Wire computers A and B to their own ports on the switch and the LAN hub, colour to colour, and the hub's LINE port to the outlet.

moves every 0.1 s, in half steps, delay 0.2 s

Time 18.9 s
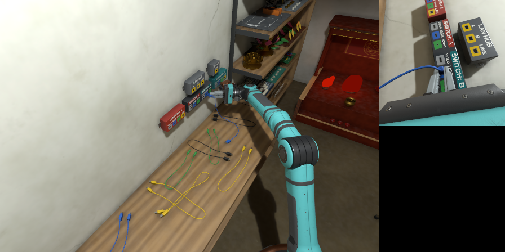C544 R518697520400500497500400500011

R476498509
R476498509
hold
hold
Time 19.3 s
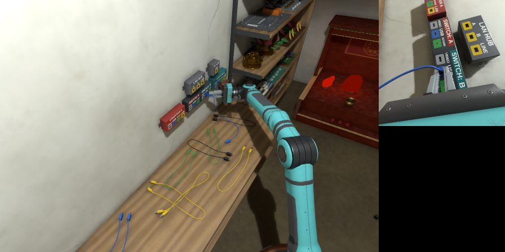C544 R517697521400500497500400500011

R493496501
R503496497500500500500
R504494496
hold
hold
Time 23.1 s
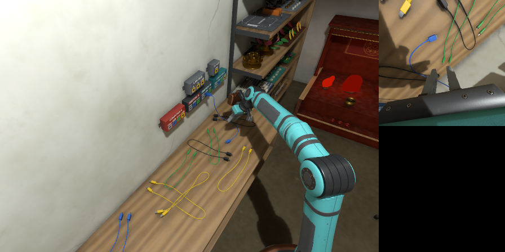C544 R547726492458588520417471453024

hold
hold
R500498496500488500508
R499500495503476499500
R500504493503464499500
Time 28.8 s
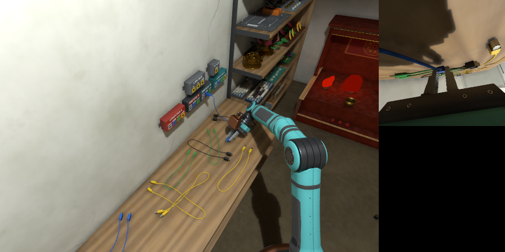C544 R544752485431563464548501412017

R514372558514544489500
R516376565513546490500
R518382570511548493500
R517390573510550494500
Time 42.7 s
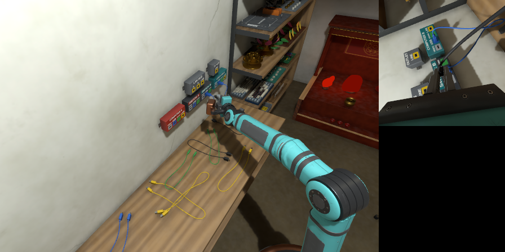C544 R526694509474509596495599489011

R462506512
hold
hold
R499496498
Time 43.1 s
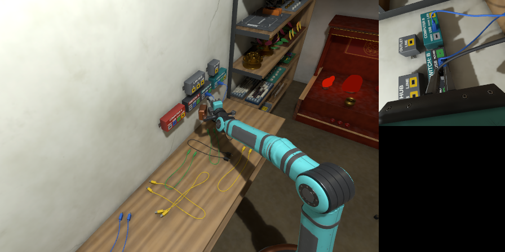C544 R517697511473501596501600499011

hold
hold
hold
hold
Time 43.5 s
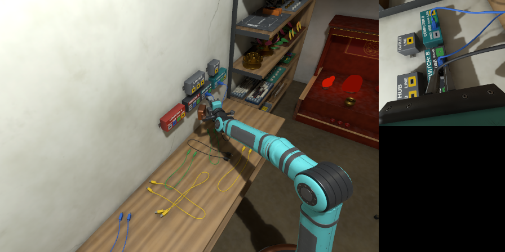C544 R516697511473501596501600500011

hold
hold
R496496500
R488496503501500502500
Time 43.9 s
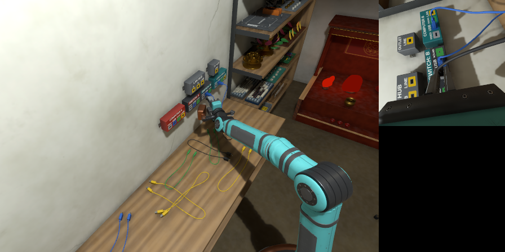C544 R516697511473501596501600499011

R484496505
R486498507
R487498507
R488498506
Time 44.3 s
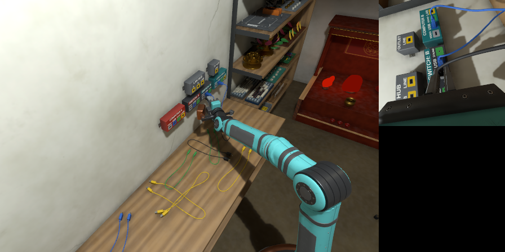C544 R515697512473500596500600500011

R488496505
R488498508
R485500511499498498500
R483500516
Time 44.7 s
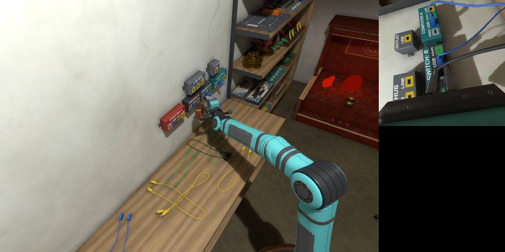C544 R513697513473500596500600500011

R482500516
R482500517
hold
hold
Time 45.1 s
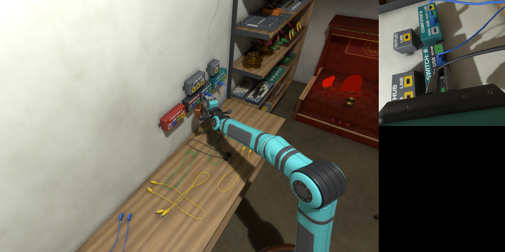C544 R513697514473500596501600500011

R496498502
R503496496501500502500
R504496494
R502496495
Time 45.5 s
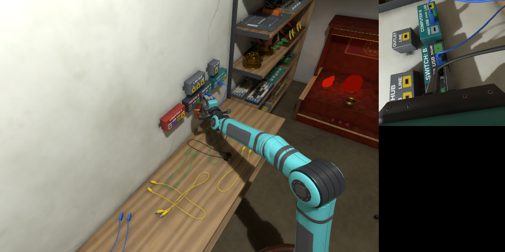C544 R512697515473500596501600500011

hold
hold
R501496496500500500513
hold
hold
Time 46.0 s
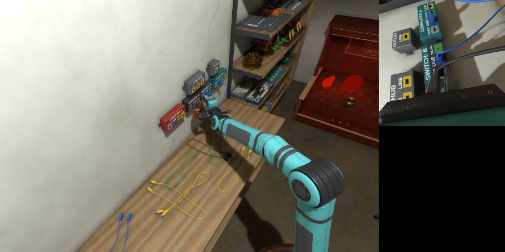C544 R512697515473500596500600500011

hold
R502496492
R504496482
R513498466496500500500
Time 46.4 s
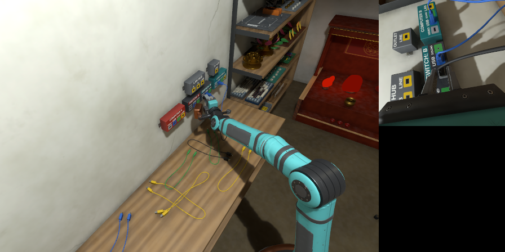C544 R512697514473500596500600500024

R528502446488500504500
R545508437478498508500
R558516440468498513500
R561524455459498517500
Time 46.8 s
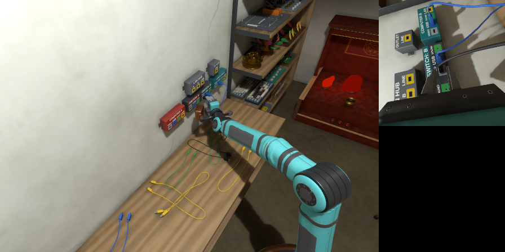C544 R515698508473505596498600495024

R558530472456498520500
R553532486455498522500
R547532498456498520500
R539528505462500518500
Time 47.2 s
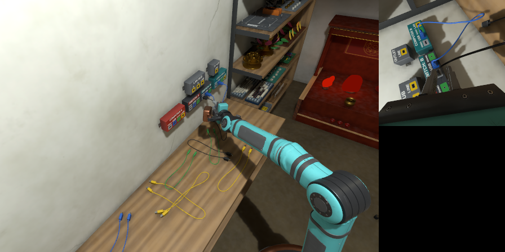C544 R525703502470523593488595472024

R531524511468500516500
R522518510477500512500
hold
hold
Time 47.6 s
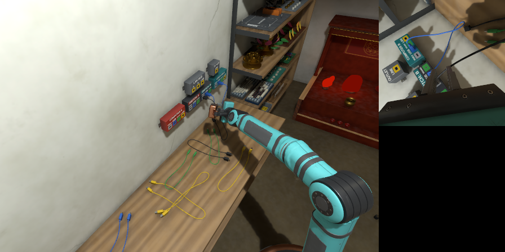C544 R530707504467537587480587455024

hold
hold
hold
hold
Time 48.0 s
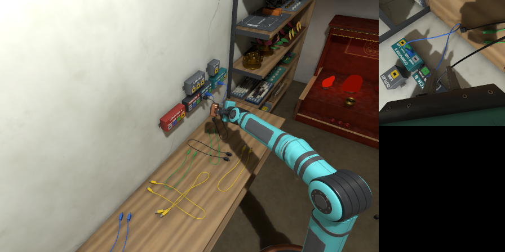C544 R530708504466539586479585452024

hold
R503496497
hold
hold
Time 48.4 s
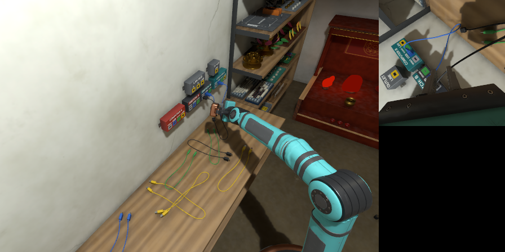C544 R530708504466539586479585453024

hold
R501498497
hold
R504498498501500502511
R521502504499506507500
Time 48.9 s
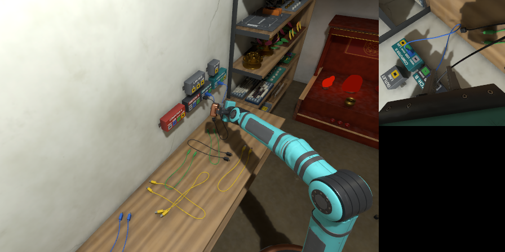C544 R531708504466539586479585453024

R541508508495512513500
R555516514493520523500
R556526516492526531500
R550534516491530536500
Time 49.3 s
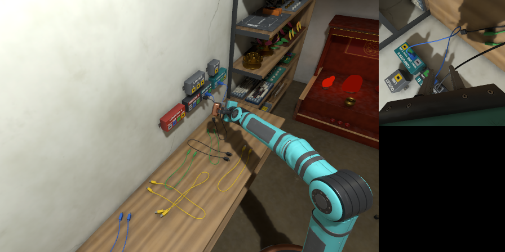C544 R534709505468539586473584452035

R543540518490530537500
R536540517490528535500
R527540515490526533500
R519542514489526531500
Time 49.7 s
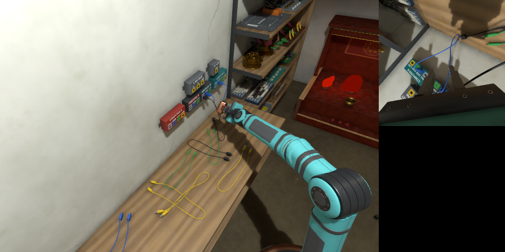C544 R543715509475538589448572455035

R516546515488528531500
R513552516487530532500
R508558517485532535500
R502560517485532535500
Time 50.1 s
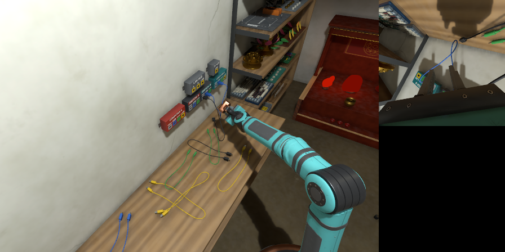C544 R546722512481539590429558460035

R495560518484532537500
R492560518483532534500
R486562518481532536500
R481562519480532533500
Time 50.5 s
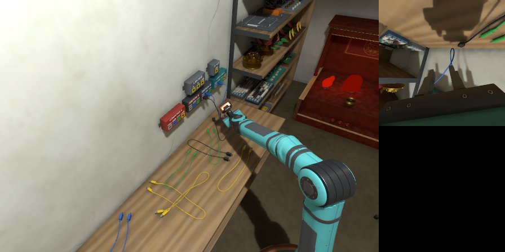C544 R546731515488544589415542468035

R473564521479532533500
R462562525479532534500
R455564529478530534500
R445558537480528533500
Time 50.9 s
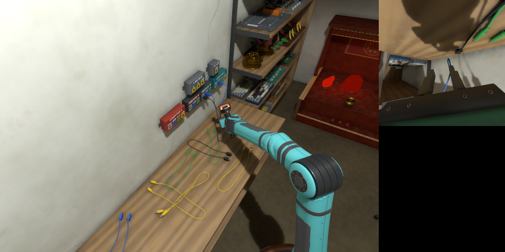C544 R542742518494552585404521481035

R435550548484520526500
R432538557490512517500
R440522558497504510500
R455508548
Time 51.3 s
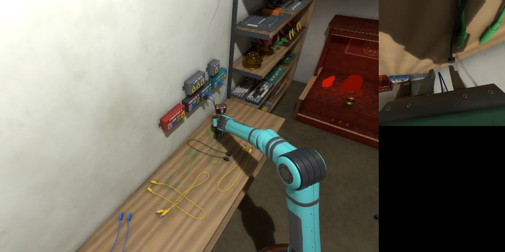C544 R533751525497560580400503494035

R473498529
hold
hold
hold
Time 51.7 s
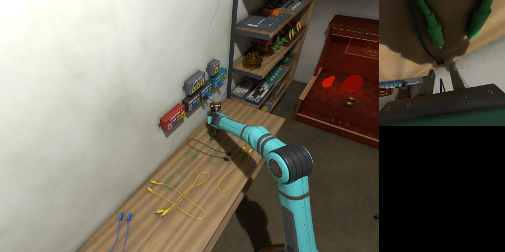C544 R526754533496561579400500495035

hold
hold
hold
hold
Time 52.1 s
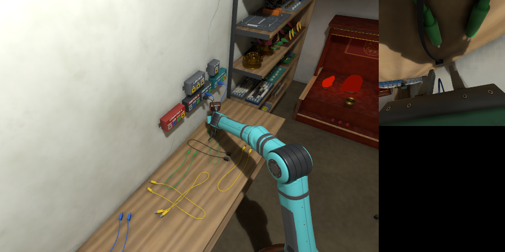C544 R526754533496560580400500495035

hold
hold
hold
R501490512502496500500
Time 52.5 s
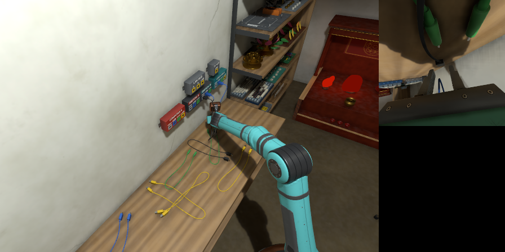C544 R526754533496560580400500495035

R501490522504492500500
R503504524
R501522514
R500530504
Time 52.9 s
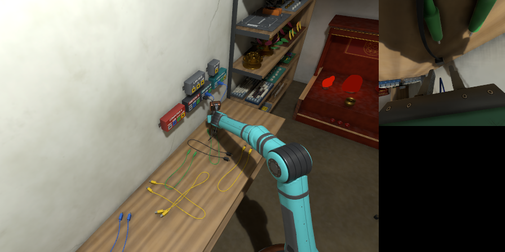C544 R526753535493559580400500492035

R500526500500500500500
R500514498
hold
hold
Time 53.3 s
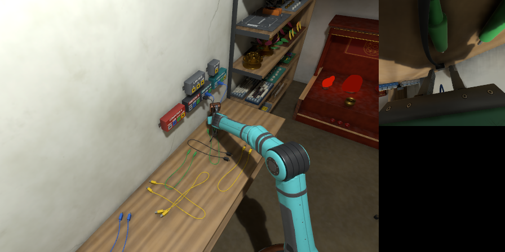C544 R526758536493559580400500491035

R500498498500500500465
hold
hold
hold
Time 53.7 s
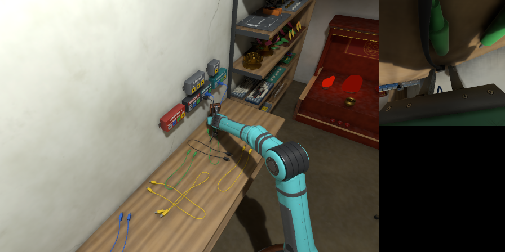C544 R526758536493559580400500491020

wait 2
R524494476
R548490454
R576480432
R589470422504496502500
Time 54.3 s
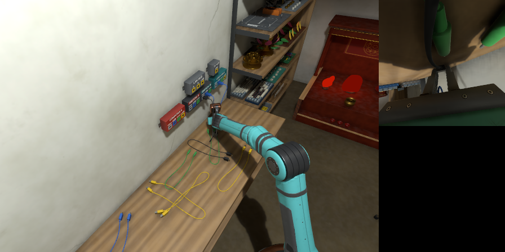C544 R529758534493559580400500491020

R595458420508492505500
R596446423511486507500
R587426435515480510500
R575410449519474512500
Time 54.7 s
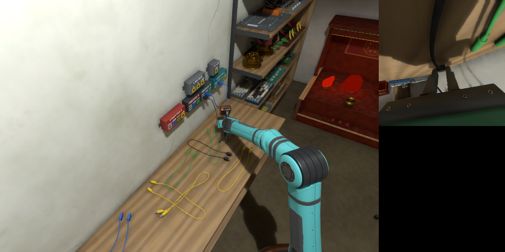C544 R544753522489556582401498487020

R554404468518470513500
R536408485516468511500
R521410497512466509500
R512404510510462507500
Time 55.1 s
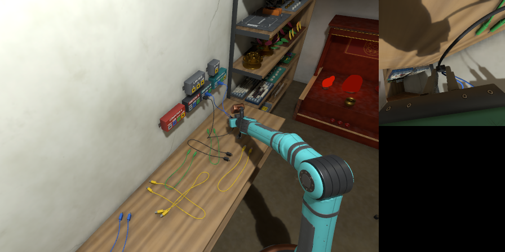C544 R554738516473547584404494472020

R502394520507458504500
R491388527504454501500
R484388534499454497500
R475392541495454493500
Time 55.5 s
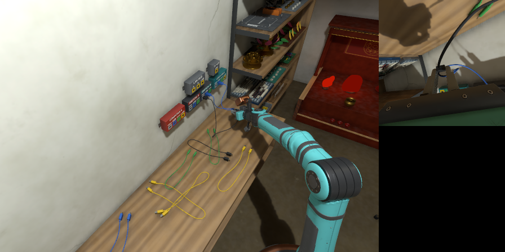C544 R555725518456542579411493454020

R469398549491456487500
R459406552489458482500
R452416557488460477500
R445430558489466476500
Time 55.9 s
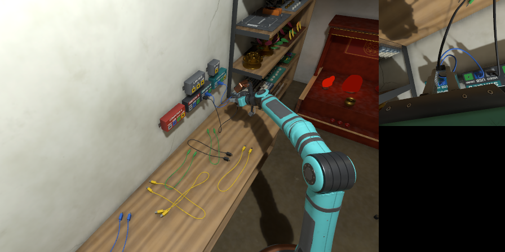C544 R551708525439547564425495434020

R441444557491472479500
R444462548494482484500
R453476538498488491500
R470486520
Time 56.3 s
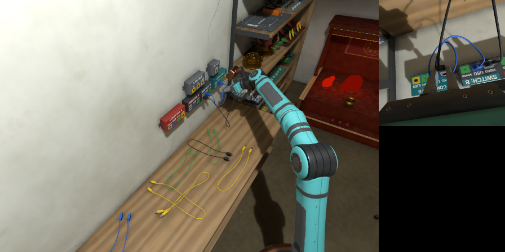C544 R541697536436560548440499420020

R484492509503498500500
hold
hold
hold
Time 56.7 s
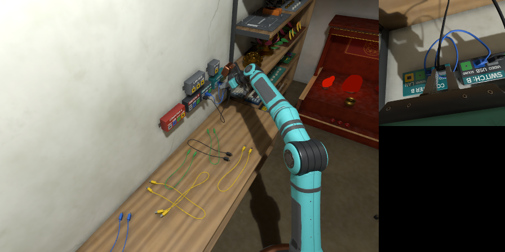C544 R537696539436561547441500419020

hold
hold
R499496496
hold
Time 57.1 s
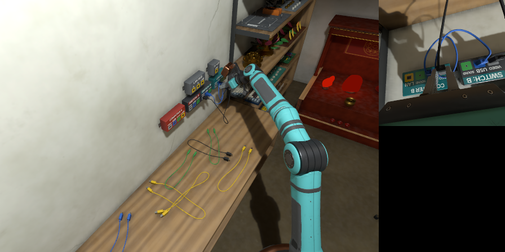C544 R537696539435560547441500419020

hold
hold
hold
hold
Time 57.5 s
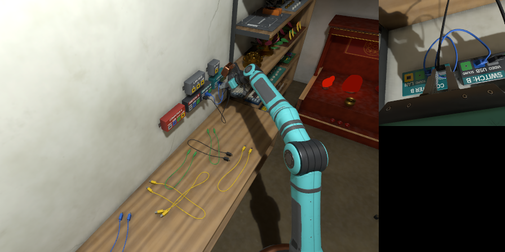C544 R537696539435560547441500419020

R500496497499500498500
R507498490492500489500
R515502484484500477500
R522504479477500468500
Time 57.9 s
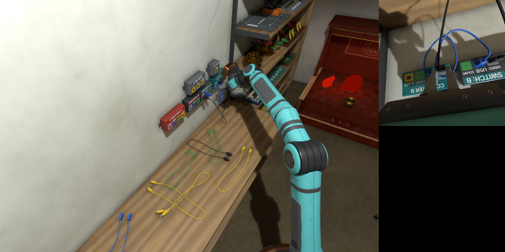C544 R537696539436562546441500419020

R528504477473500463500
R530504476472500461500
R531504475472500461500
R530504476472500461500
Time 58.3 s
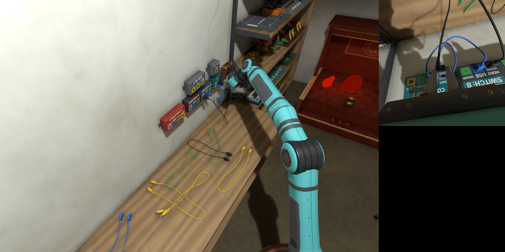C544 R541697536449578537442500419020

R530502476472500461500
R530500476472500461500
R531500475472500461500
R531500475473500463500
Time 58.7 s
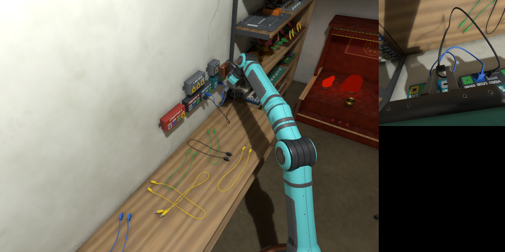C544 R546698532467592523442500419020

R532500472473500465500
R540500466481500474500
R550498459488500484500
R559496452495500494500
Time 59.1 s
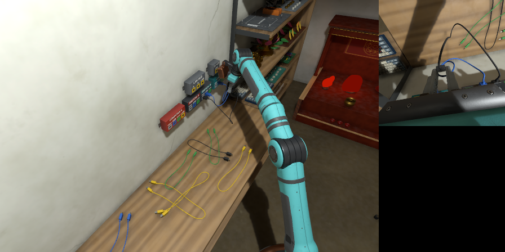C544 R551699529486598510441500419020

R558494453500500500500
R531494475508500511500
R499496498516500523500
R473496517523500532500
